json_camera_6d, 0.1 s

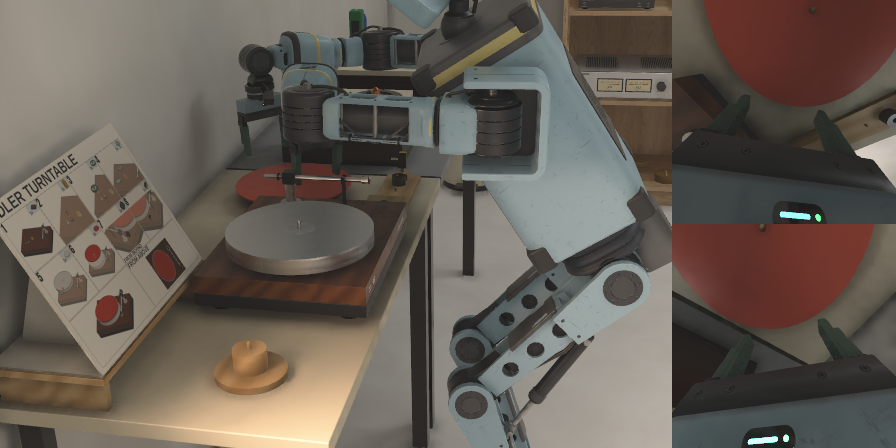R -166 -187 2438, 10 94 33, -85 25 -46, 90. L -42 -110 2235, 0 89 46, 84 -25 49, 90. Base. Camera 856, -5 -92 -39
{"right": {"position": [-0.166, -0.187, 2.438], "rotation": [0.514, 0.234, -0.825, -0.852, 0.247, -0.461], "gripper": 0.090}, "left": {"position": [-0.042, -0.110, 2.235], "rotation": [-0.547, -0.382, 0.745, 0.837, -0.249, 0.487], "gripper": 0.090}, "base": [0.000, 0.000, 0.000]}

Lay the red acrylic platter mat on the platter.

{"right": {"position": [-0.172, -0.173, 2.454], "rotation": [0.513, 0.224, -0.829, -0.853, 0.244, -0.462], "gripper": 0.090}, "left": {"position": [-0.031, -0.088, 2.235], "rotation": [-0.541, -0.383, 0.749, 0.841, -0.258, 0.476], "gripper": 0.090}, "base": [0.000, 0.000, 0.000]}
